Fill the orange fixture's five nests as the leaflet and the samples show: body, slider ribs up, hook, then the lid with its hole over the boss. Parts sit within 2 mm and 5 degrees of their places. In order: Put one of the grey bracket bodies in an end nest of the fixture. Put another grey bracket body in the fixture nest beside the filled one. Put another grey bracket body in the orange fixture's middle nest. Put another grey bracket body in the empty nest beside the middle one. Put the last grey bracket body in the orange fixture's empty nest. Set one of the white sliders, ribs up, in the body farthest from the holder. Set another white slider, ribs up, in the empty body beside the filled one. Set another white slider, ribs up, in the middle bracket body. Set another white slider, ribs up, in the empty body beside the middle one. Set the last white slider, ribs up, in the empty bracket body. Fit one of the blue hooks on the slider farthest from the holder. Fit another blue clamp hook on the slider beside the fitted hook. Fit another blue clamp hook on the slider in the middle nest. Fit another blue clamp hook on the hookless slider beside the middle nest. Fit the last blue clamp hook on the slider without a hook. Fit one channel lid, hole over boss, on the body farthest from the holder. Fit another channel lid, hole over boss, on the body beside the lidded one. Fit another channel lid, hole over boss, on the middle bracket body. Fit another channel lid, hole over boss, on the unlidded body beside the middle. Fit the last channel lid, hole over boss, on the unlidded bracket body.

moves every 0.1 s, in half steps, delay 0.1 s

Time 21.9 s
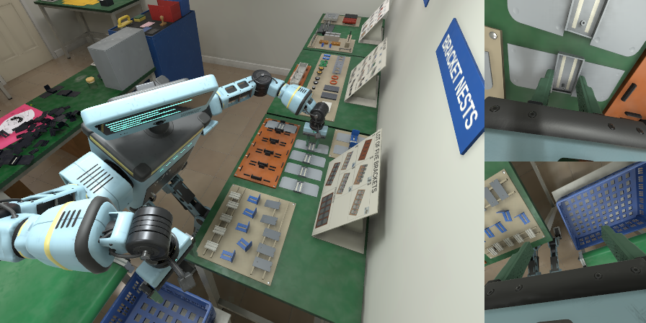C547 R459660300500600501446500416110e382607303 L587732488501600501406501534036e519659521

L500500500500500500495
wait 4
L497484501
L492464502
L468448512500502500500
L439446524
L415464536
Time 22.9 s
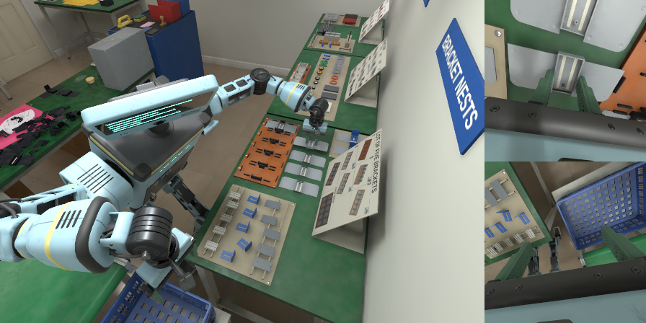C547 R459660300500600501446500416110e382607303 L583724490501600501406501535036e512658529

L400484541499502502500
L395494543
L396498541499502502500e408544559
L397502542500502500500e408546552
L404508539500504500500e409544542
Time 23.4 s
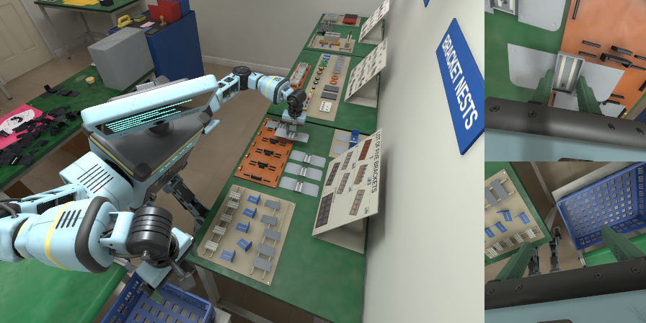C547 R459660300500600501446500416110e382607303 L556720502502600501407501536036e488667547

L428512532e431532526
L458516518
L480512507501500503500
hold
hold
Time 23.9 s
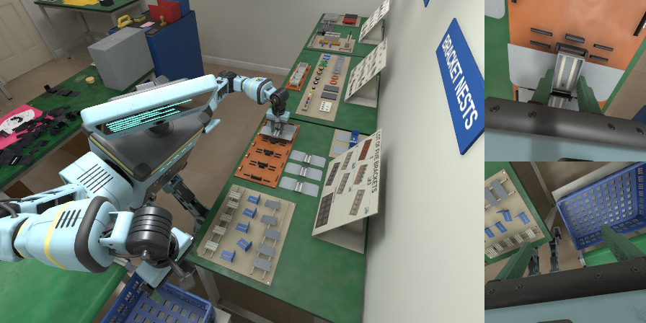C547 R459660300500600501446500416110e382607303 L543723508501600502407501537036e478672551

hold
L502502501
L502506501
L502510501
L501510503
L499510502
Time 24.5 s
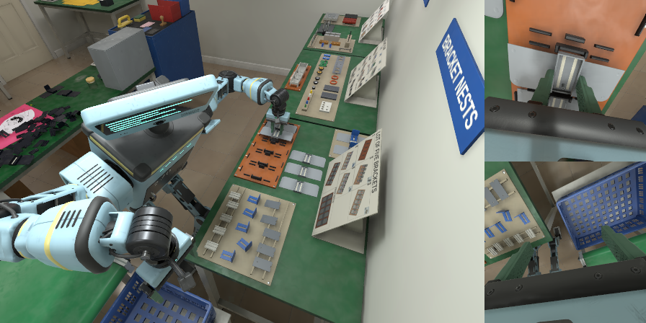C547 R459660300500600501446500416110e382607303 L543725508501600502407501537036e478672551

L500512500500498500500
L500512500
L500512500
L498512499
L498510499
